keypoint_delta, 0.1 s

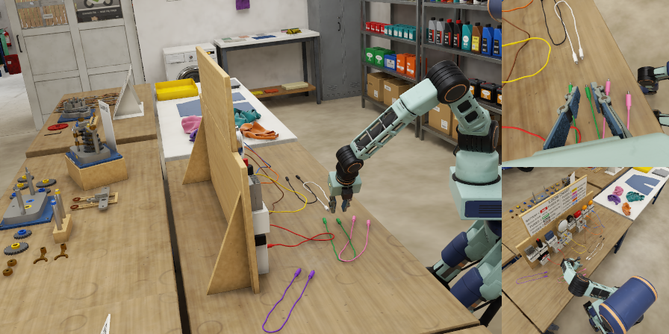R 229 787 1670, -6 82 57, 99 0 10, 28. Base. Camera 855, -3 34 94, 100 10 0

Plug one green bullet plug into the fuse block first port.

R501524501499500499499500500 B500500500
